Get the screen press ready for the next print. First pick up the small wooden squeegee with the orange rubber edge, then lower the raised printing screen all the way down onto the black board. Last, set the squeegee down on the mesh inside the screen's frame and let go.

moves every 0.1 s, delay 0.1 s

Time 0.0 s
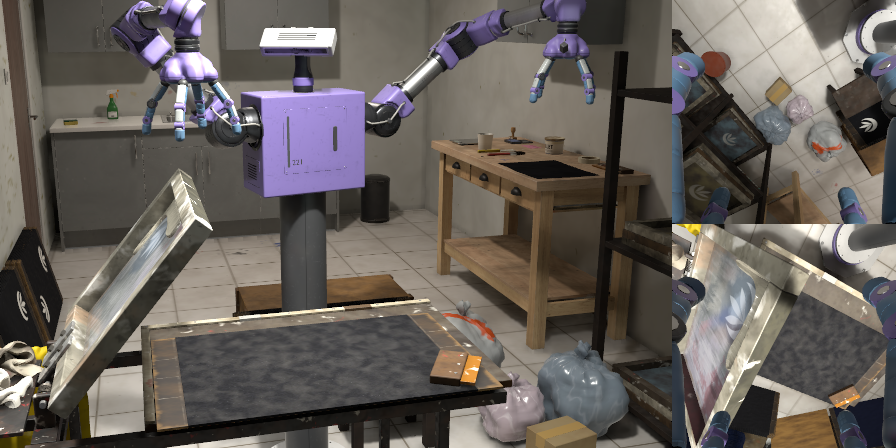C514 R410557732500600500600500493195t500390679i609500679m500609679r391500679 L666550849500600500410500456195t500610679i610500679m500390679r390500679

hold
Rt500498499i503500499m500503499r497500499
Rt500490494i510500495m500510495r490500495
Rt500481488i520500489m500520489r480500489
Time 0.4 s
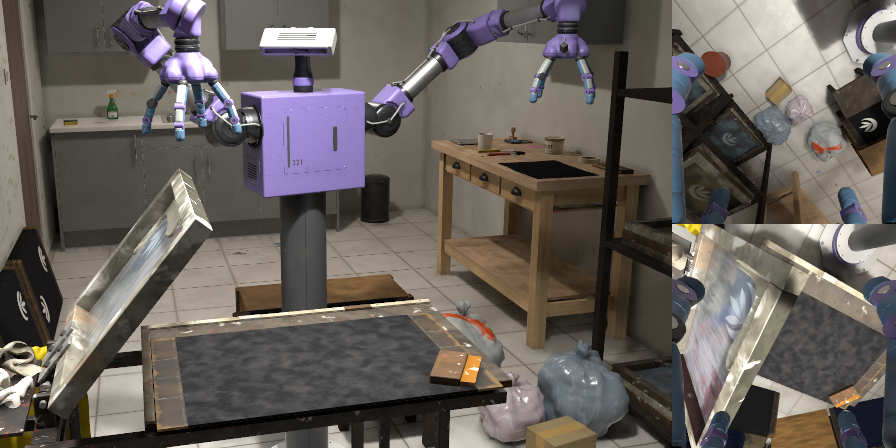C514 R410557732500600500600500493195t500387677i612500678m500612678r388500678 L666550849500600500410500456195t500610679i610500679m500390679r390500679

Rt500476483i524500485m500524485r476500485
Rt500482486i520500487m500520487r480500487
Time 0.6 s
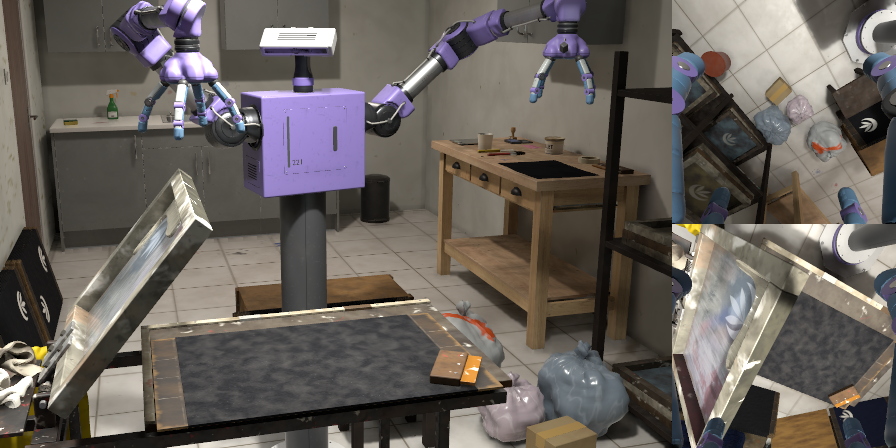C514 R410557732500600500600500493195t500372667i627500670m500627670r373500670 L666550849500600500410500456195t500610679i610500679m500390679r390500679

hold
Rt500498496i505500496m500505496r495500496
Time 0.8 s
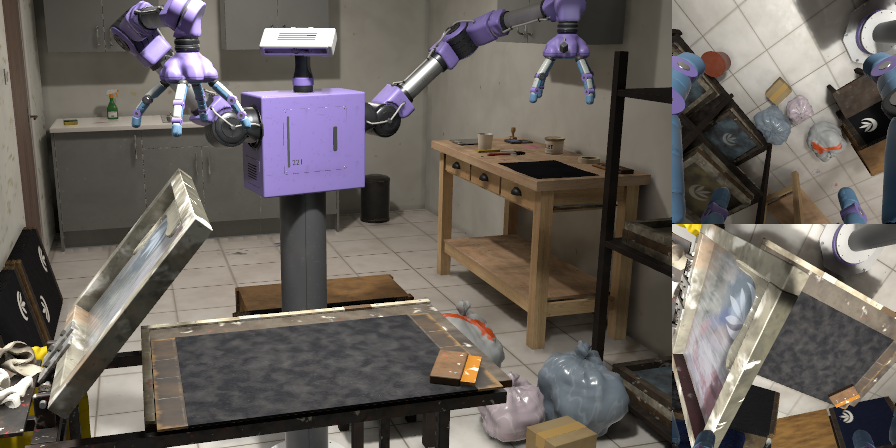C514 R410557732500600500600500493195t500363660i637500663m500637663r363500663 L666550849500600500410500456195t500610679i610500679m500390679r390500679

Rt500500499
Rt500503502i499500500m500499500r501500500
R507501499500502497500t500504503i496500502m500496502r504500502
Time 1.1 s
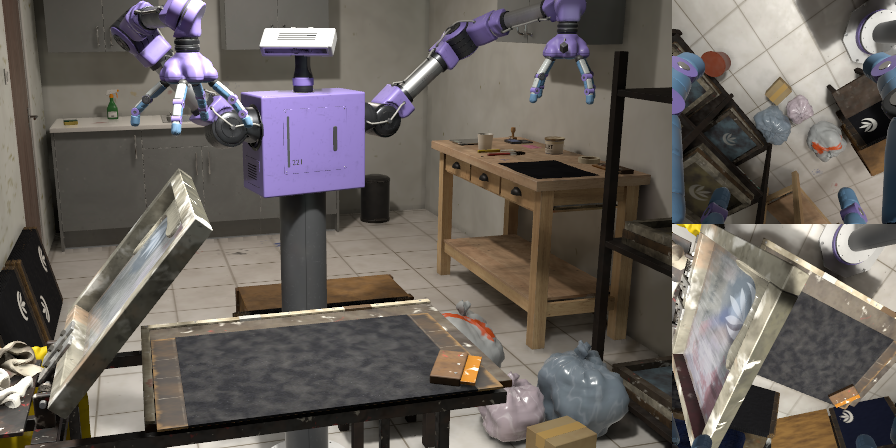C514 R410557732500600500600500493195t500363659i638500662m500638662r362500662 L666550849500600500410500456195t500610679i610500679m500390679r390500679

R518503497501504493500t500511507i485500509m500485509r515500509
R530506494501506489500t500504502i493500505m500493505r507500505
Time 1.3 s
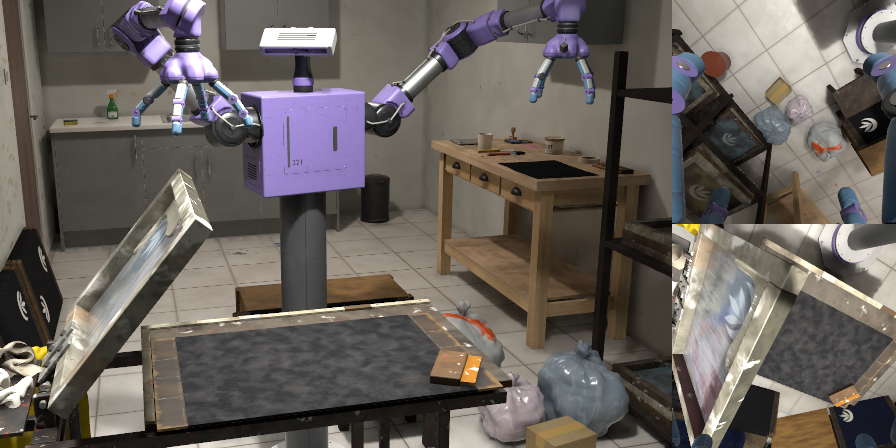C514 R413558731503600500600497491195t500366661i635500663m500635663r365500663 L666550849500600500410500456195t500610679i610500679m500390679r390500679

R538507492501508485500t500510505i482500509m500482509r518500509
R542507492502510483500t500496498i505500496m500505496r495500496
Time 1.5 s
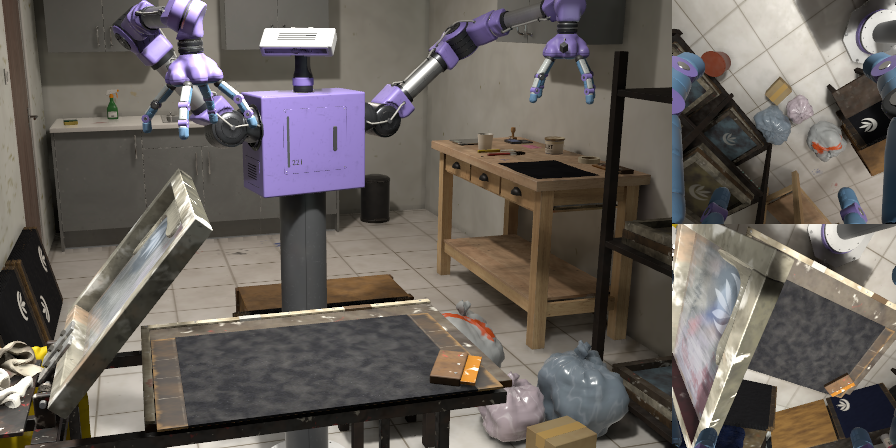C514 R420559730511599501598489486195t500371664i628500668m500628668r372500668 L666550849500600500410500456195t500610679i610500679m500390679r390500679

R544507492502510482500
R545507491502510482500
